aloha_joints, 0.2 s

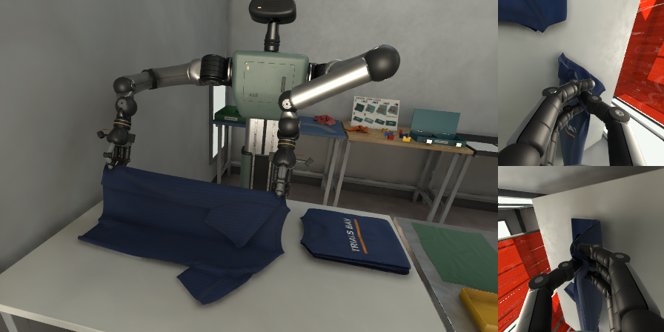R joints 116 115 -119 122 -59 -18 -83, 414 -536 211, 52 -5 -85, -85 8 -53, 4, tips 0 -9 142, 23 4 143, 0 13 146, -23 5 144. L joints 107 19 -120 130 -67 -34 12, 477 73 211, 52 -6 -85, 85 -9 53, 1, tips 0 7 144, 23 10 140, 0 -12 148, -23 -1 145. Torso joints 828. Base. Camera 1259 17 645, -91 -6 -41, -9 99 6
[1.862, 0.330, -2.098, 2.267, -1.174, -0.597, 0.204, 0.00, 0.000, 0.007, 0.144, 0.023, 0.010, 0.140, 0.000, -0.012, 0.148, -0.023, -0.001, 0.145, 2.032, 2.004, -2.084, 2.134, -1.033, -0.321, -1.446, 0.03, 0.000, -0.009, 0.142, 0.023, 0.004, 0.143, 0.000, 0.013, 0.146, -0.023, 0.005, 0.144, 0.828, 0.000, 0.000, 0.000]

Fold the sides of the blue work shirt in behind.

[1.814, 0.288, -2.139, 2.289, -1.177, -0.641, 0.277, 0.00, 0.000, -0.016, 0.130, 0.023, 0.010, 0.140, 0.000, 0.006, 0.140, -0.023, 0.009, 0.140, 2.021, 2.067, -2.132, 2.147, -1.010, -0.340, -1.503, 0.00, 0.000, 0.009, 0.132, 0.023, -0.001, 0.141, 0.000, -0.002, 0.141, -0.023, -0.002, 0.141, 0.827, 0.000, 0.000, 0.000]
